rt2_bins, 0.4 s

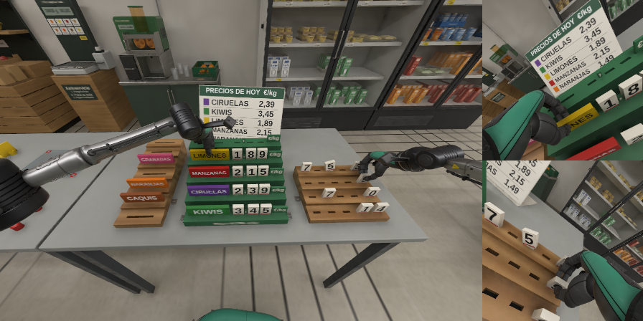R 586 -407 89, 6 2 -100, 99 10 6, 15, tips 15 32 124, 24 62 125, 7 61 125, -10 40 66, -21 39 59. L 568 174 174, 9 -2 -100, -98 -16 -9, 9, tips 15 -34 124, 24 -58 126, 7 -59 125, -10 -43 55, -22 -42 51. Base. Head 6 38. Camera 116 9 543, 74 8 -67, 11 -99 -1

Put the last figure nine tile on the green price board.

0 128 128 127 129 128 129 234 128 128 128 127 124 128 128 127 128 128 128 128 128 128 128 126 134 147 128 128 128 202 128 133 128 128 122 128 128 123 128 128 129 129 128 129 129 128 128 128 128 128
